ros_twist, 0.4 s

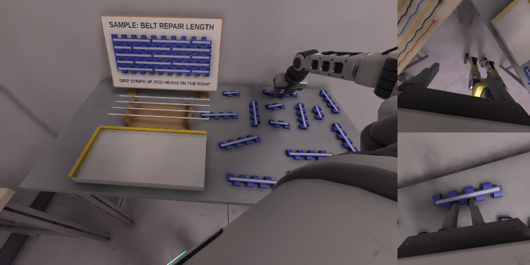R 422 -667 15, 27 -21 -94, -61 -79 0, 26. L 270 300 371, 0 0 -100, 0 -100 0, 110. Base. Head -32 51. Camera 105 -40 483, 54 -33 -78, -53 -85 0

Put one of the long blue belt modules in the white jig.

right_twist: {linear: {x: 0.000, y: 0.000, z: 0.002}, angular: {x: 0.00, y: 0.00, z: 0.02}}
right_gripper: {position: 0.000}
left_twist: {linear: {x: 0.000, y: 0.000, z: 0.000}, angular: {x: 0.00, y: 0.00, z: 0.00}}
left_gripper: {position: 0.110}
cmd_vel: {linear: {x: 0.000, y: 0.000}, angular: {z: 0.000}}
head: {pan: 0.00, tilt: 0.00}
